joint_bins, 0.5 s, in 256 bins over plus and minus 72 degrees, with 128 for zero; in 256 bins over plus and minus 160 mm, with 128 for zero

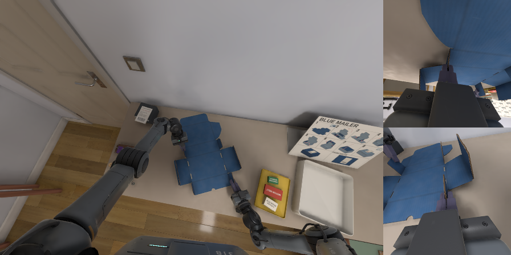R joints 9 39 -115 67 72 -7 67, 242 -246 910, 84 33 -44, 33 -94 -7, 6. L joints 36 -3 -8 19 -60 -68 80, 418 77 927, -40 -23 -88, 32 -94 10, 2. Torso joints 733. Base. Head 5 69. Camera 216 5 1840, 36 3 -93, 9 -100 0

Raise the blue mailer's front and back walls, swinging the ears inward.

141 141 125 158 108 111 116 1 111 132 116 166 112 126 156 0 128 128 128 128 128 128
